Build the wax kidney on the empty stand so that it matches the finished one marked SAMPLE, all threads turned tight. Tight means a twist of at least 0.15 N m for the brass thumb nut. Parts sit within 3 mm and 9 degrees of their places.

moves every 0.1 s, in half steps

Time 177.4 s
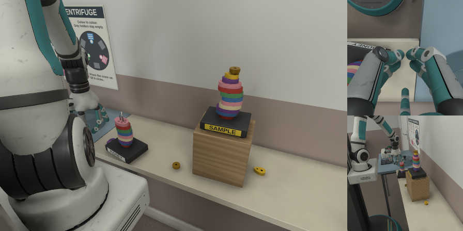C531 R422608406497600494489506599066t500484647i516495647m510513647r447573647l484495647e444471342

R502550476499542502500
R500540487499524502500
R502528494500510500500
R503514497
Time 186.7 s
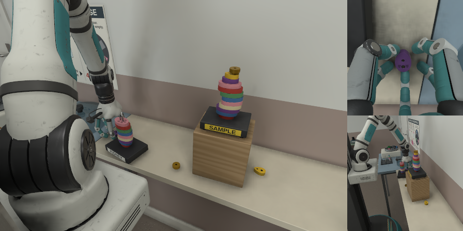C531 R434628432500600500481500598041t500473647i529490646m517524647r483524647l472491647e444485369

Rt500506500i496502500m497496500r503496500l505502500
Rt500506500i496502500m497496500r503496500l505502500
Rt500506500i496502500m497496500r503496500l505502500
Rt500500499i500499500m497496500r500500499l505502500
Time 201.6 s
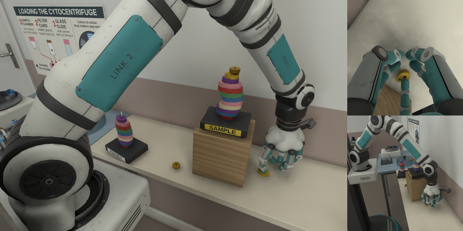C531 R583623379508600504447508415043t500484646i515495647m509513647r467546647l485495647e509494343

R500490497r500503500
R498476499r498504499
R498468499r498501499
R498472499r499499499
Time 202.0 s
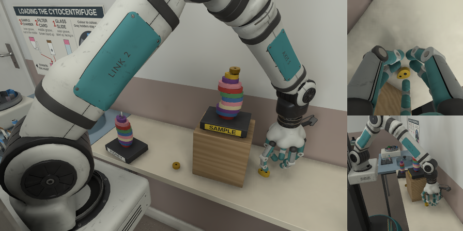C531 R583620379509599504447508415045t500484646i515495647m509513647r467549647l485495647e507492342

R498484499r500498500
Rr500498500
R498498499
hold
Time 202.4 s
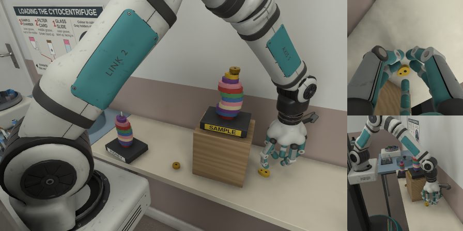C531 R583618379510599504447509415044t500484646i515495647m509513647r466547647l485495647e506491342

R497496497500498500500t500493500i507498500m504506500r510485501l493498500
R494490492500490500500t500489500i510497500m507509500r518475500l490497500
R489482485499478502500t500487500i513496500m508511500r514481499l487496500
R481484479499458504500t500488500i512496500m508510500r506492498l488496500
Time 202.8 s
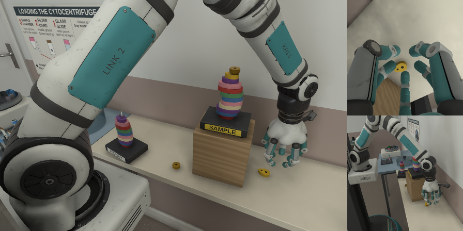C531 R582616377508600505458508410043t500471646i526492646m516522646r481526647l474492646e505489341

R477490475498438506500t500493500r500500499
R478496479498432506500
R482496487498434506500
R484498492496436505500
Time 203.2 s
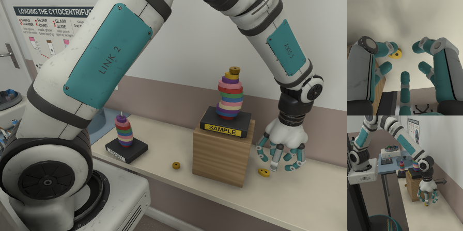C531 R577615373502600505506505400051t500467646i532490646m520527647r480527646l468490646e504488338

R485498496495438503500
R482498500495442503500
R481500505495450503500
R483506504497464503500
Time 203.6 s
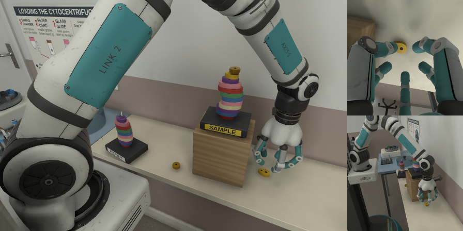C531 R574615374498600501544502410051t500467646i532490646m520527647r480527646l468490646e504488339

R489512504499480502500
R494510500500492500500
hold
hold
hold
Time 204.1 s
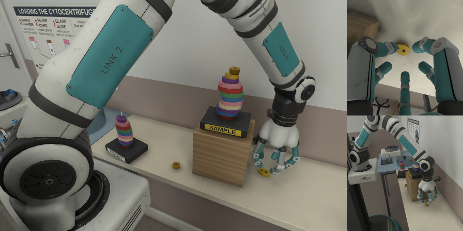C531 R573617374497600501550502413051t500467646i532490646m520527647r480527646l468490646e504489340

R498510499
R498526499
R497538497
R498540499
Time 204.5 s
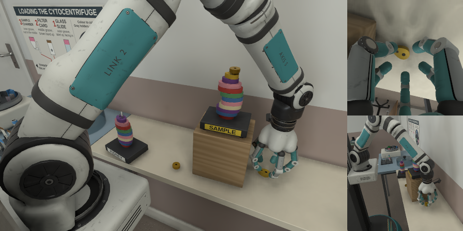C531 R573622374497600501550502413051t500467646i532490646m520527647r480527646l468490646e506491341

R498532499
R498520499
R498508499
hold
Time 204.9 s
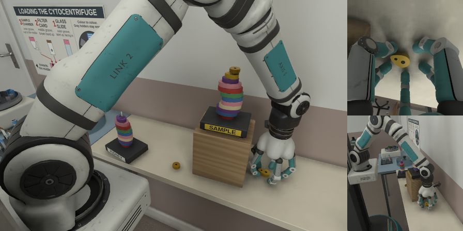C531 R573628374497600501550502413051t500467646i532490646m520527646r480527646l468490646e509493342

R498498499
hold
Rt500501500i499500500m499499500r501499500l501500500
Rt500505500i496501500m497496500r503496500l504501500
hold
Rt500505500i496502500m497496500r503496500l504502500
Rt500505500i496502500m497496500r503496500l504502500
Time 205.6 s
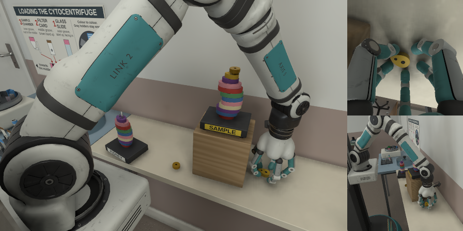C531 R573628374497600501550502413042t500472646i528491646m517523646r483524646l472491646e509493342

Rt500505500i496502500m497496500r503496500l504502500
Rt500505500i495501500m497496500r503496500l504501500
Rt500505500i495501500m497496500r503496500l504501500
Rt500505500i495501500m497496500r503496500l505501500
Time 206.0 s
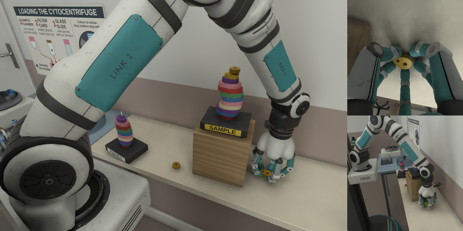C531 R573628374497600501550502413031t500478647i523492647m514519647r486519647l476492647e509493342

Rt500499500i495502500m497496500r501498500l505501500
Rt500499500i495502500m497496500r500500499l500499500
Ri495502500m499500500
Ri495502500
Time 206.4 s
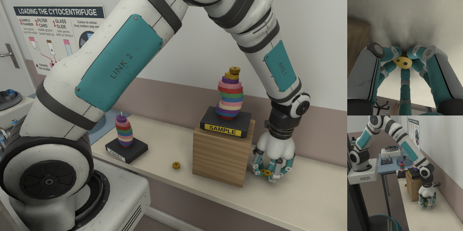C531 R573628374497600501550502413028t500477647i517494647m512516647r487519646l477492647e509493342

Ri495502499l500500499
Rt500502499i498500499m499498499r500499500l502501499
Rt500507497i492502495m495492496r504494497l509503496
Rt500511495i486504492m491487492r508488493l516505493
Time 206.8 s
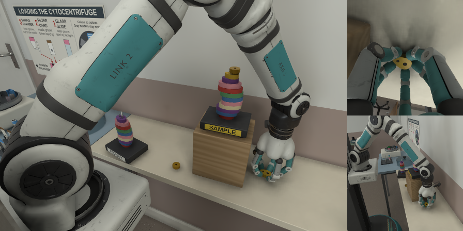C531 R573628374497600501550502413028t500478647i515495647m511516647r486519646l476492647e509493342

Rt500513493i483506489m489485489r511485490l519506490
R498496499m489486490r510486491
R498480499l519505490
R498462499
